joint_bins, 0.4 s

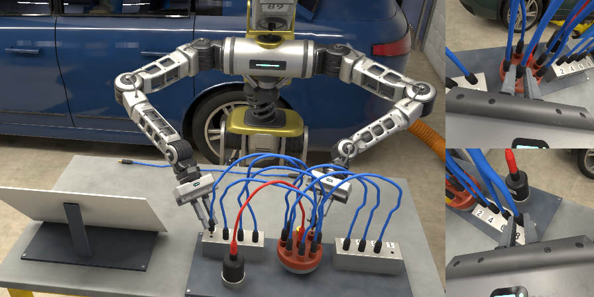R joints 84 44 -101 90 73 -27 16, 597 -124 124, 57 48 -66, 64 -77 -1, 15. L joints 84 53 -103 107 29 -32 65, 571 153 143, 75 -36 -55, -43 -90 1, 15. Torso joints 464. Base. Camera 1454 17 970, -81 -10 -57, -12 99 0

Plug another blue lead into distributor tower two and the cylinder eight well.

124 127 127 126 125 132 128 1 120 129 129 126 116 132 136 0 128 128 128 128
